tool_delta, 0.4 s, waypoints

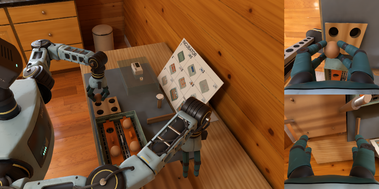R 152 698 446, 0 100 0, -12 0 99, 112, tips 19 -66 131, 19 66 131, -19 66 131, -19 -66 131. L -223 815 865, -12 99 -4, 95 13 29, 23, tips 19 20 130, 19 -19 130, -19 -19 130, -19 21 130. Base. Camera 925, 0 68 74, 100 0 0

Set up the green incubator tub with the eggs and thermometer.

R500500500500500500500 L385510477500500501484t500493498i500511496m500512496r500486496 B500500500
